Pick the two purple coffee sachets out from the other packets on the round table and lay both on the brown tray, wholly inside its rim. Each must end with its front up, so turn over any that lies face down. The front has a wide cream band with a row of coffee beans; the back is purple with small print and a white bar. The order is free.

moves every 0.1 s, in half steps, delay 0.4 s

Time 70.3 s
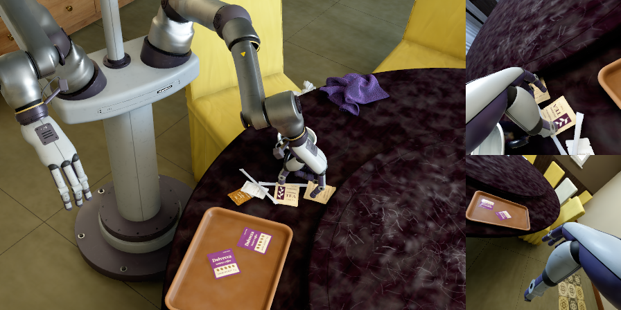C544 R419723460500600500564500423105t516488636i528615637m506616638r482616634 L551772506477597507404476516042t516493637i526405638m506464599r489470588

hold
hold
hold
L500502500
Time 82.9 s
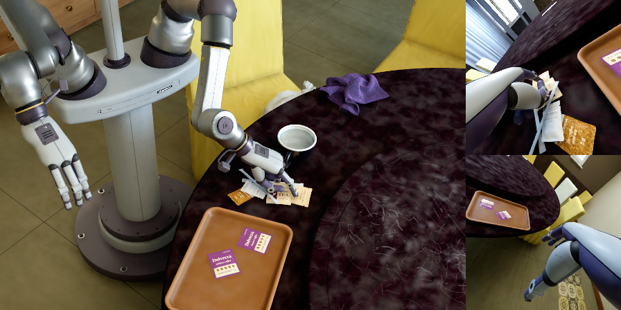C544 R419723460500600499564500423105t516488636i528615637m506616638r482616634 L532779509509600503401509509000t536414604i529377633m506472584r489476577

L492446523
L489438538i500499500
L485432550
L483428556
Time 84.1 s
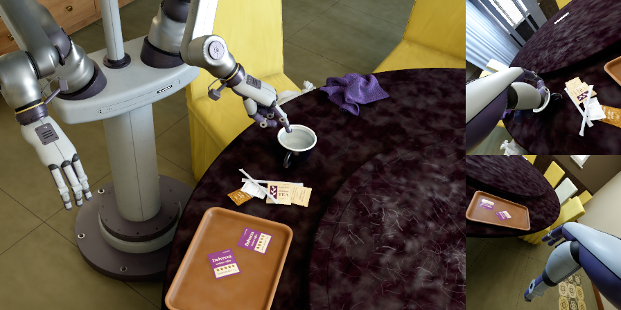C544 R419723460500600500564500423105t516488636i528615637m506616638r482616634 L525742529509600503401508509000t536414604i529376633m505472584r489476577

hold
hold
hold
hold
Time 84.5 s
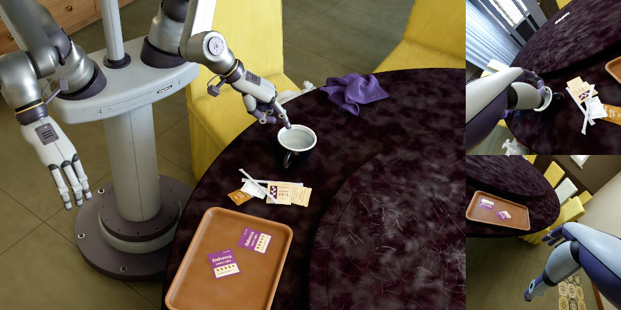C544 R419723460500600499564500423105t516488636i528615637m506616638r482616634 L524740530508600503401508509000t536414604i529376633m505472584r489476577

hold
hold
hold
hold
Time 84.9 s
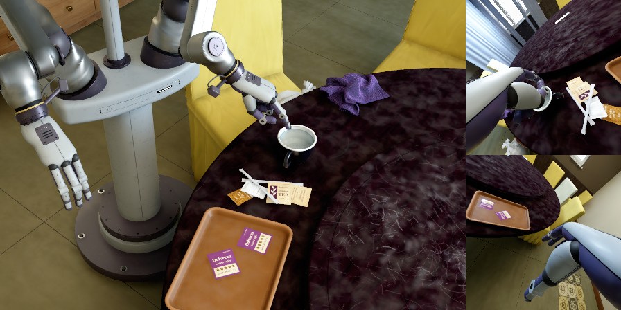C544 R419723460500600499564500423105t516488636i528615637m506616638r482616634 L524740530508600503401508509000t536414604i529376633m505472584r489476577

hold
hold
hold
hold
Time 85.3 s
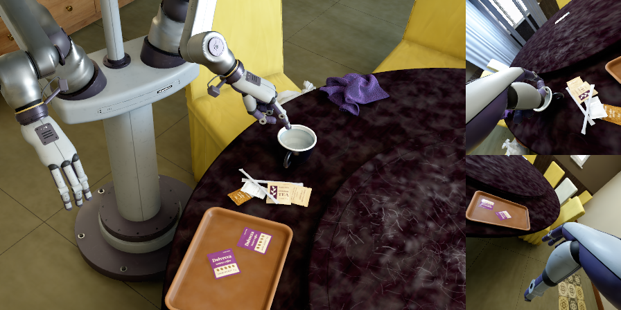C544 R419723460500600499564500423105t516488636i528615637m506616638r482616634 L524740530508600503401508509000t536414604i529376633m506472584r489476577

done
